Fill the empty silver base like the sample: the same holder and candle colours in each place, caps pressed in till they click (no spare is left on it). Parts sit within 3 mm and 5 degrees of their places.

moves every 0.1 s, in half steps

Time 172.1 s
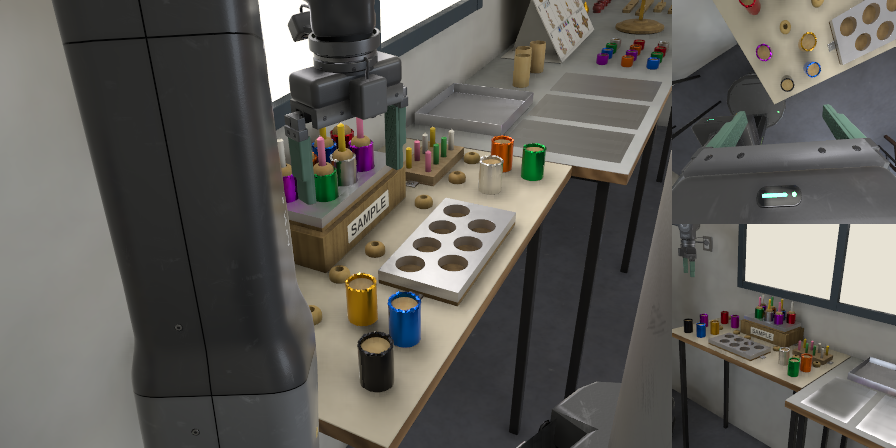C530 R500581407500600500581500559110e482490322

R499500498
B498497501
B494490505
B488481510
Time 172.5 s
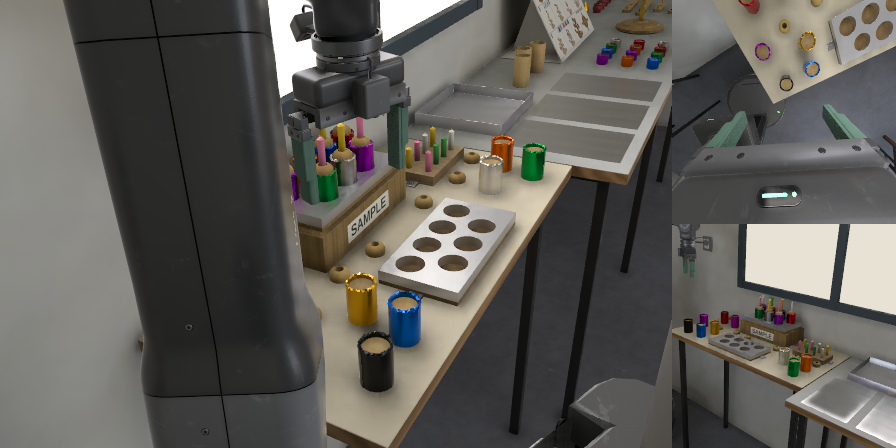C530 R502581407500600500580500560110e483490322

B481471514
B476463518
B472455522
B469450525
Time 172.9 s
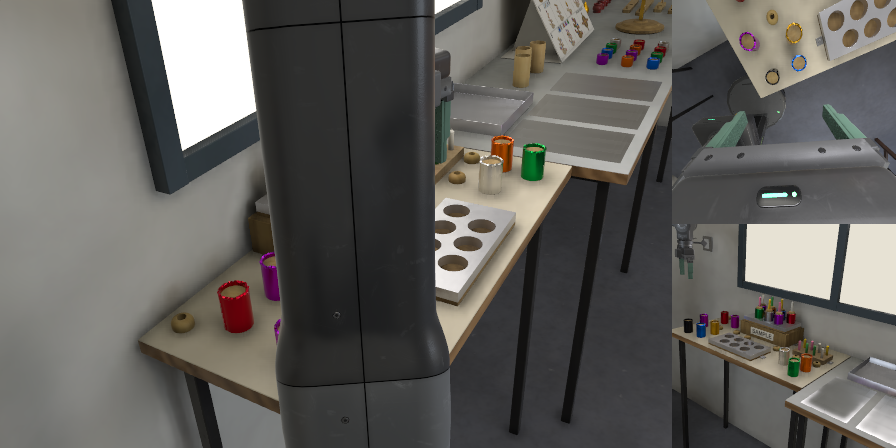C530 R516581409500600500576500564110e500490323

B466446526
B465444527
B465443528
B466445528
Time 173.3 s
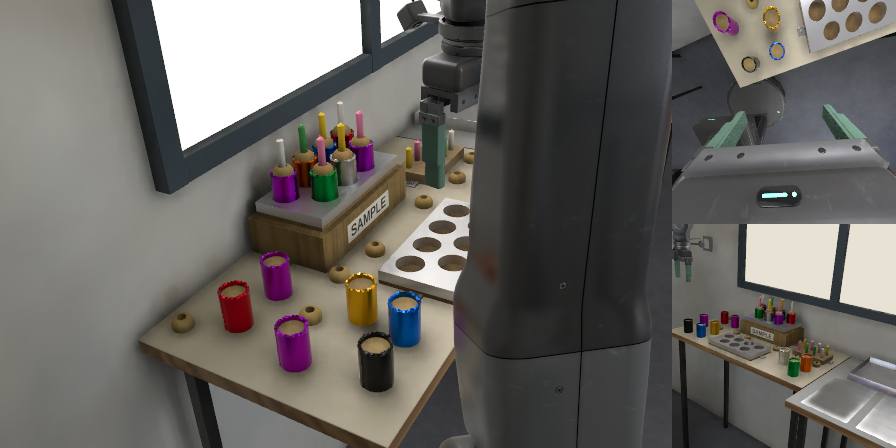C530 R535581414500600500571500571110e526490327

B468448526
R497498499 B471453523
B475459520
B479467516
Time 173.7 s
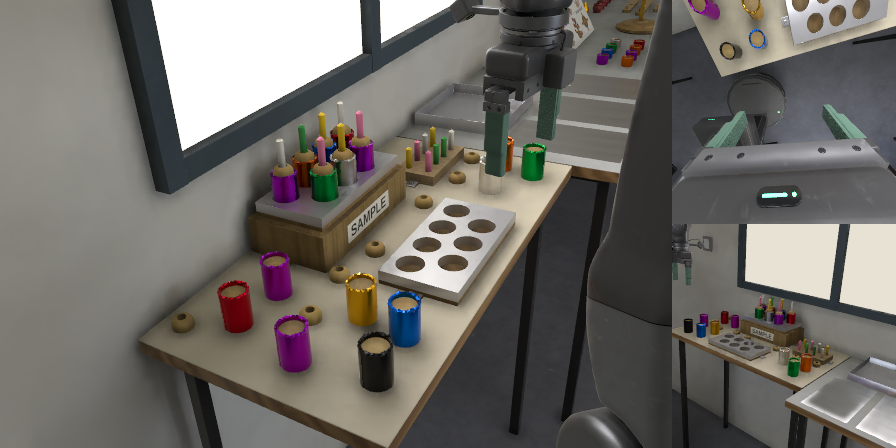C530 R550581419500600500566500575110e548490331

B484476512
B490485508
hold
B501495501
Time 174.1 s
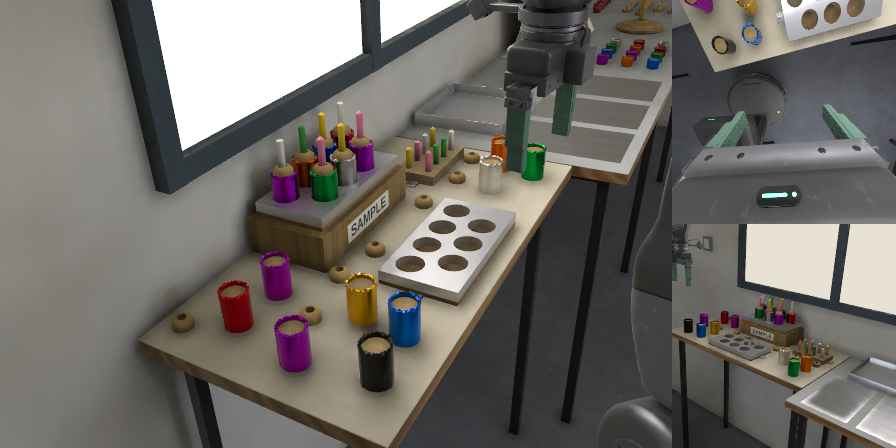C530 R554581420500600500565500576110e556490333

B503489501
B504479503
B504470505
B506462507
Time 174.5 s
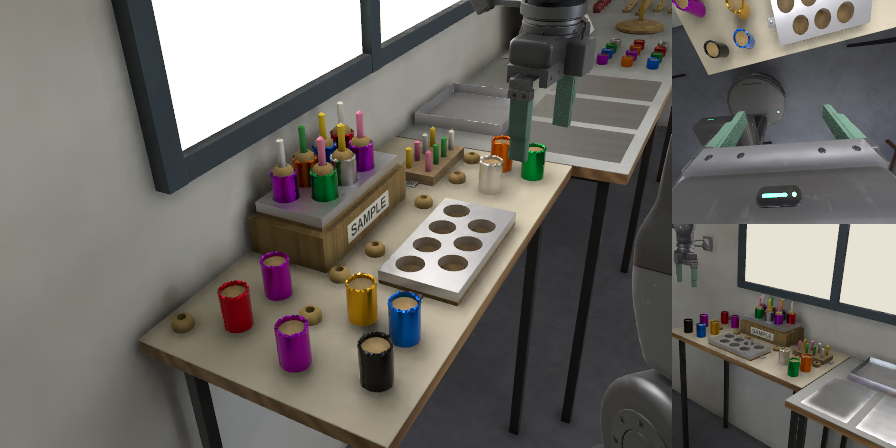C530 R558581428500600500564500577110e560490340

B507456507
B508450508
B509445509
B511440510
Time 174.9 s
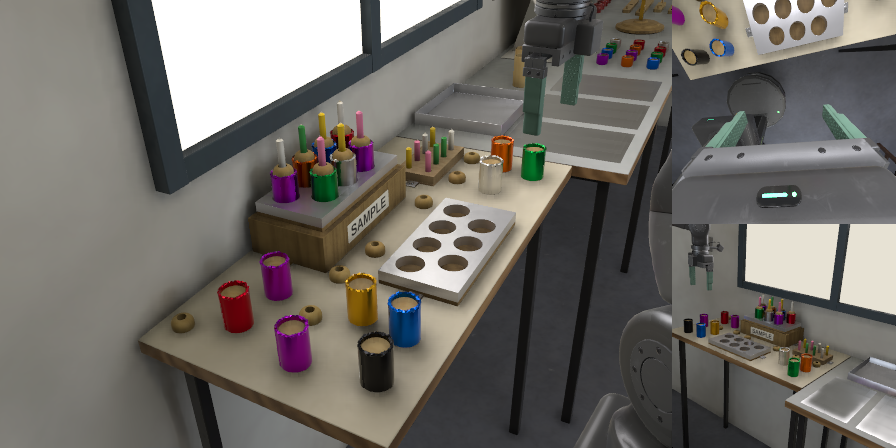C530 R567581448500600500562500579110e570490358

B511436511
B512433512
B512431512
B512430511
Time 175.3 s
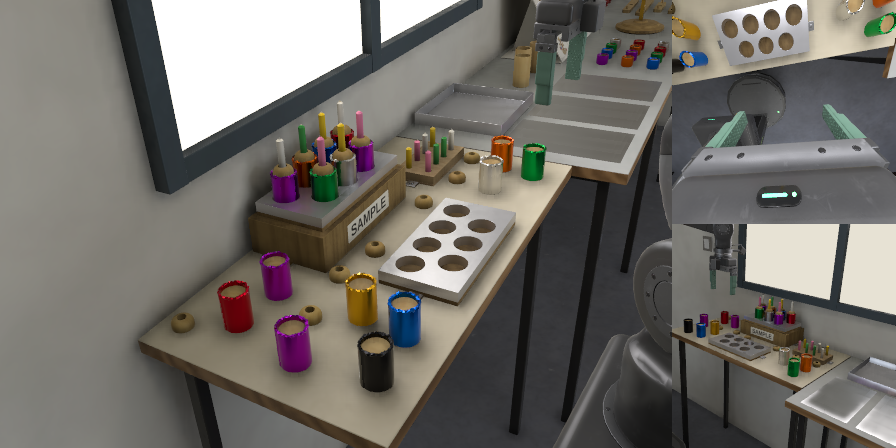C530 R577581473500600500559500581110e583490384

B512430511
B512431512
B511433512
B511437511
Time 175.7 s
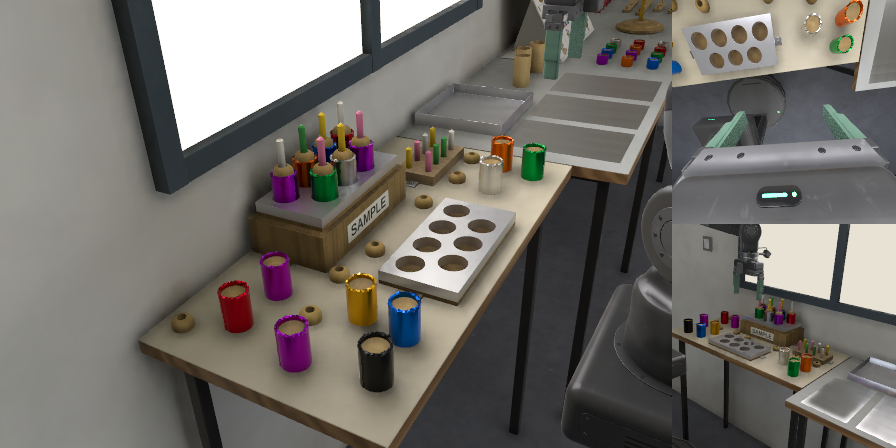C530 R586581500500600500556500583110e596490410

B510441509
B509446509
B508451508
B507458507
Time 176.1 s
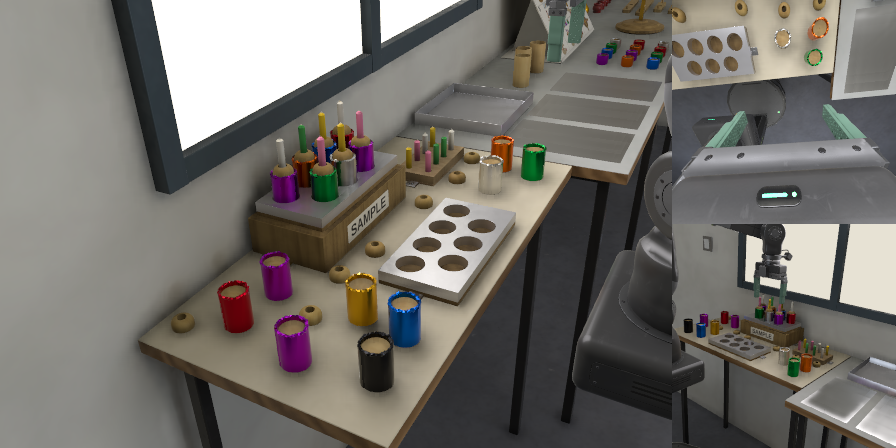C530 R593581520500600500554500584110e605490432

B506465506
B505473505
B503480503
B502489501
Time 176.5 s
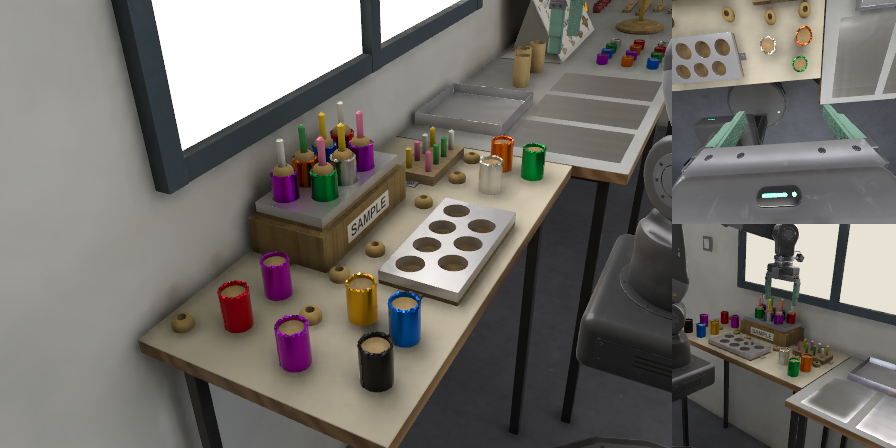C530 R596581530500600500553500585110e610490443

hold
hold
hold
hold
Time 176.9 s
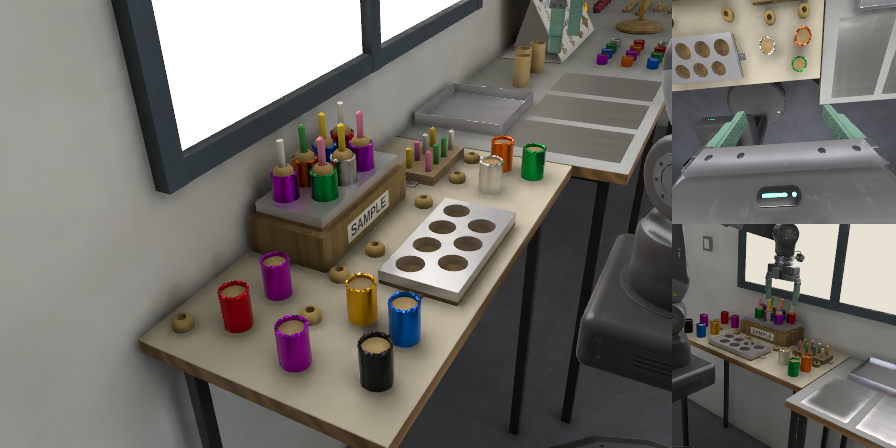C530 R596581530500600500553500585110e610490444

hold
hold
hold
R498520505
R496544512500500500460
